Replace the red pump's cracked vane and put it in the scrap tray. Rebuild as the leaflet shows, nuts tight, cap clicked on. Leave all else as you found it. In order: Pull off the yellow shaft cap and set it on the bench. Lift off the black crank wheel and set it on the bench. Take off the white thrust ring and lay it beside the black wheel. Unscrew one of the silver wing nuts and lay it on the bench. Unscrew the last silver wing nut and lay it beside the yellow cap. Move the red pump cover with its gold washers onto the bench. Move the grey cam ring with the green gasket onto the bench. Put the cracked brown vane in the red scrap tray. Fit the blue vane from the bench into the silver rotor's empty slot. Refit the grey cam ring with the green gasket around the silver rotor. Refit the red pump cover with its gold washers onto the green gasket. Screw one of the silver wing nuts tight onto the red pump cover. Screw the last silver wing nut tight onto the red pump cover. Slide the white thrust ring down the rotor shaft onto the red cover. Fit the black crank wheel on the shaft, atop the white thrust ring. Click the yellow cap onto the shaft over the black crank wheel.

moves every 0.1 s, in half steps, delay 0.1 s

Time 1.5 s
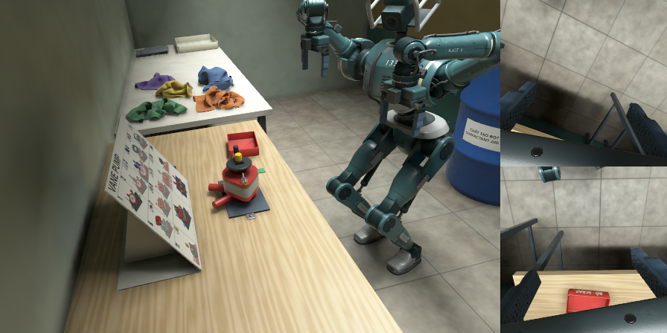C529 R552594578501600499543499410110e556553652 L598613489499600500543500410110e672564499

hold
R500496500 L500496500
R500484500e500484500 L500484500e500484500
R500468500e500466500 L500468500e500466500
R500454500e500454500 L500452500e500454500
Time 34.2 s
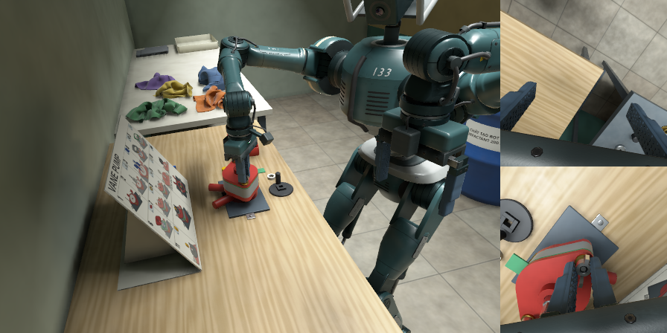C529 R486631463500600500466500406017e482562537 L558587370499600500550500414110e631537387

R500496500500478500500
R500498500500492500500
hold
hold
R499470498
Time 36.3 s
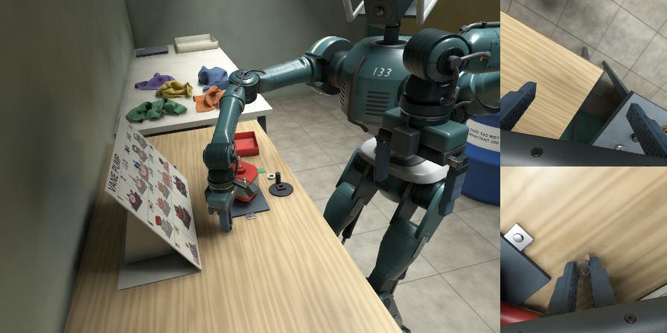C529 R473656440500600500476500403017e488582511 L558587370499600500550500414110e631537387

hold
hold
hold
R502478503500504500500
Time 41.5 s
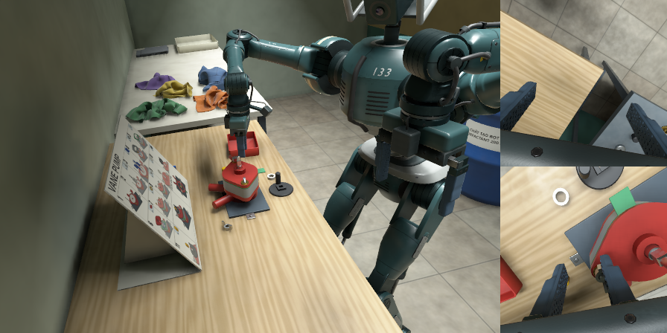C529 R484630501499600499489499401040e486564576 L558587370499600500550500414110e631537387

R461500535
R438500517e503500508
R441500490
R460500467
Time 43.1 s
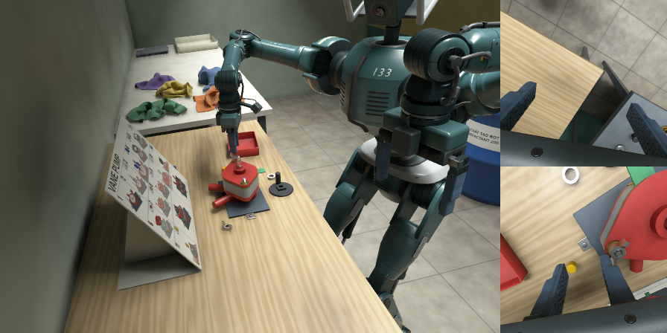C529 R475630505500600500489500401040e487564578 L558587371499600500550500414110e631537387

R488498455
R509498454
R540498467e494486475
R563500485e500486490
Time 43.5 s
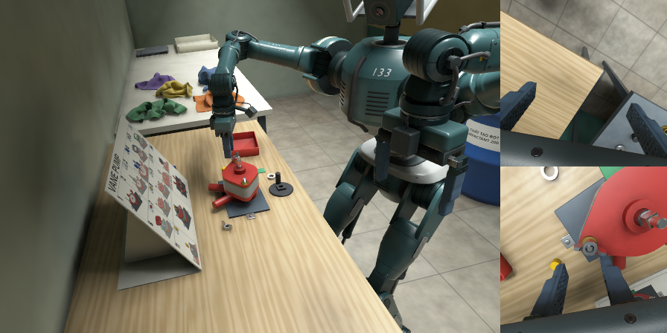C529 R476629497500600500489500401040e484563571 L558587370499600500550500414110e631537387

R560500509
R539500531
R512500545
R489500547
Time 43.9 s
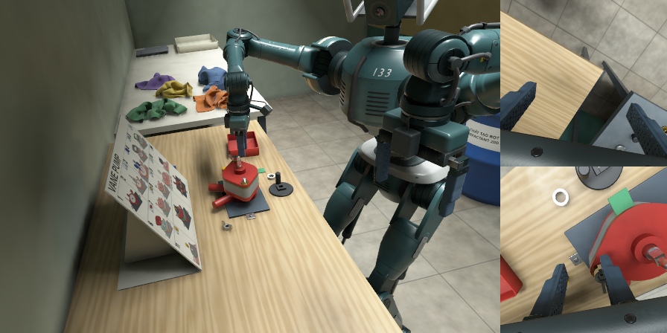C529 R485629501499600500489499401040e486563576 L558587370499600500550500414110e631537387

R460500533
R437500515
R441500490
R461500469
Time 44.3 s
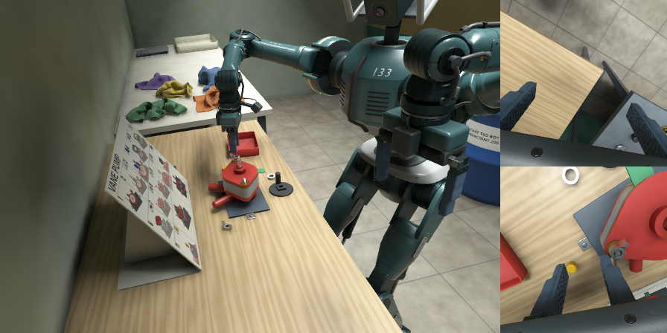C529 R475629505500600500489500401040e487564578 L558587371499600500550500414110e631537387

R488498455
R509498454e488486455
R539500465e494486470
R563500485e499490488
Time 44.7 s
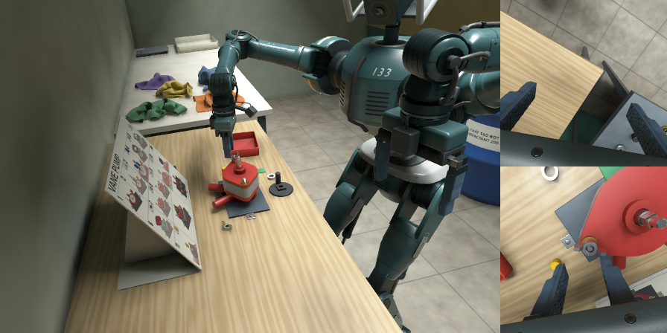C529 R476629497500600500489500401040e484562570 L558587370499600500550500414110e631537387

R559500510e506496515
R539498531
R512500545
R488500545
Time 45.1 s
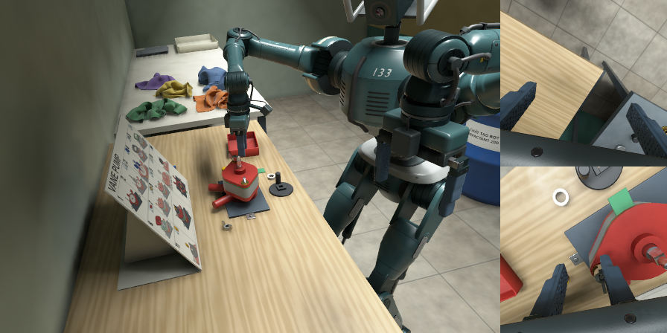C529 R485629501499600500489499401040e486562576 L558587370499600500550500414110e631538387

R458500535
R438500517
R441500490
R460498467
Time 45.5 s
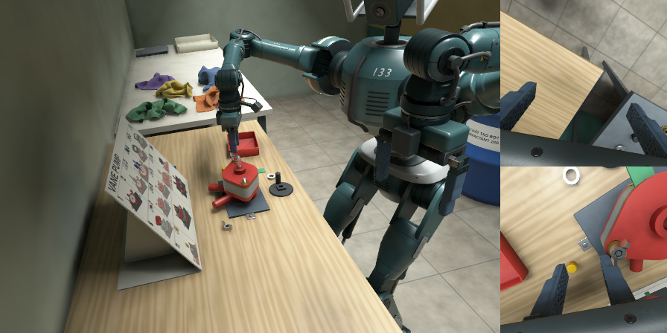C529 R475629505500600500489500401040e487564579 L558587371499600500550500414110e631537387

R486498453
R506498454
R524500468e494488470
R533502484
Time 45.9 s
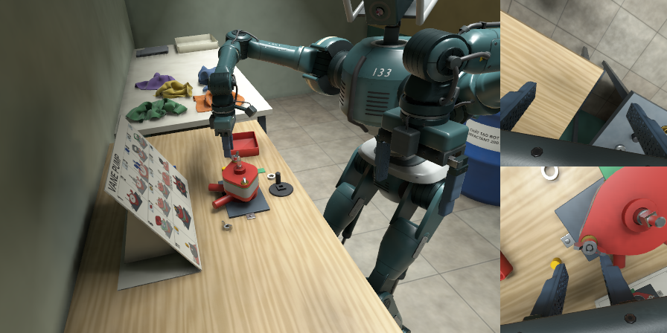C529 R475629497500600500489500401040e484563570 L558587370499600500550500414110e631537387

R525512490
R511522487500506500500
R501518492500544500500
R499506498500580500500
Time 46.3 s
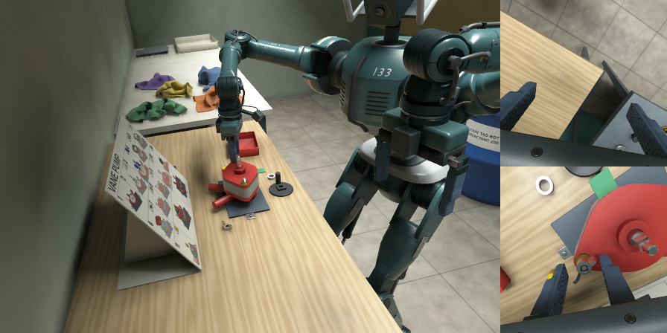C529 R478632494500600500477500403040e483563568 L558587370499600500550500414110e631537387

R498500501500564500500
hold
hold
R502500499498500501500
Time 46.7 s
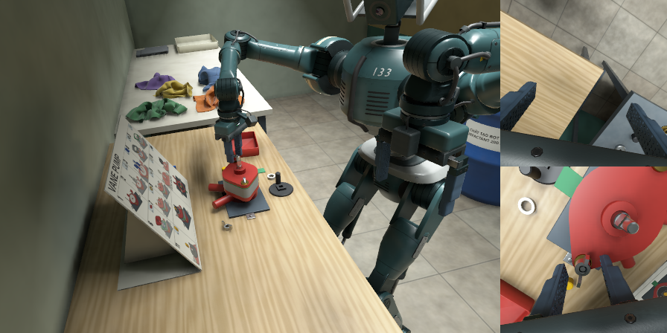C529 R478632495500600500451500413040e483563568 L558587370499600500550500414110e631537387

hold
R500500500500500500500
hold
R500500500500500500469
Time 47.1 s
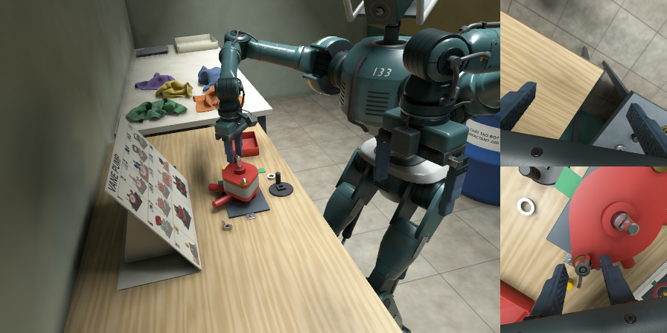C529 R478632494500600500451500413040e483563568 L558587370499600500550500414110e631537387

hold
R501500502500498500500
R501498502500484500500e502494499
R500496500500470500500
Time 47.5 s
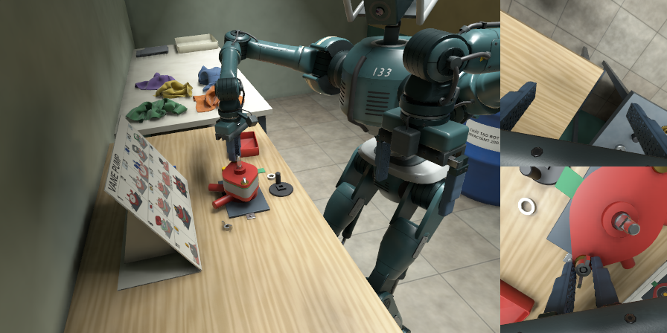C529 R478632495500600500454500411017e484563568 L558587370499600500550500414110e631537387

R500494500500462500500
R500496500502464499500
R500498500502478499500
R500498500500492500500
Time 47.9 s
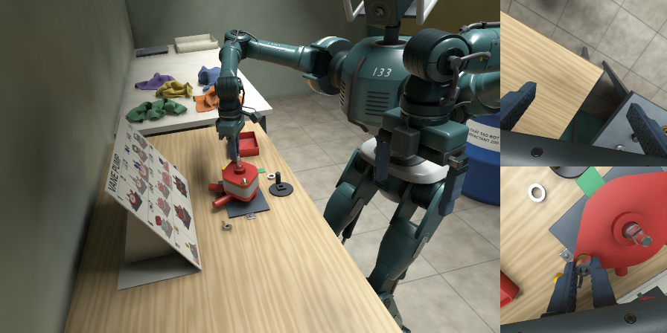C529 R478631495500600501476501403017e484563568 L558587370499600500550500414110e631537387

hold
hold
R499470498
R498448504
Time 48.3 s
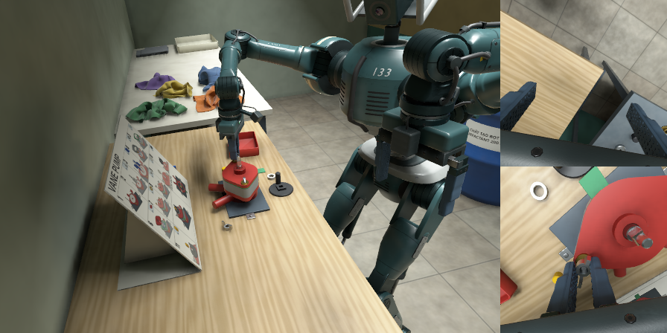C529 R478629495500600500477500403017e484562569 L558587370499600500550500414110e631537387

R501468529
R501512556499498498500
R500550566e517524562
R499570564502496499500
